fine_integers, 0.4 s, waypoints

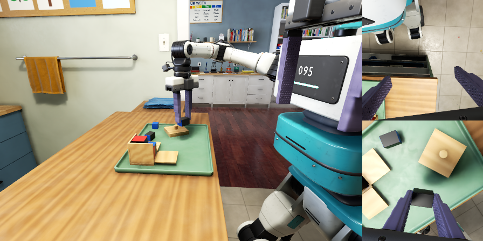R 418 -276 107, -1 0 -100, -82 -58 1, 41. L 262 172 269, 0 0 -100, 0 100 0, 128. Base. Camera 493 442 350, -9 -94 -33, -100 10 -1
41817,-27561,10661,27858,-14391,-159,4121,26234,17195,26884,0,31412,12,12800,0,0,0

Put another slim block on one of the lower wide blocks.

50036,-22293,11998,23872,-20399,-64,3721,26220,17214,26872,0,31415,-1,12800,-12,-1,0
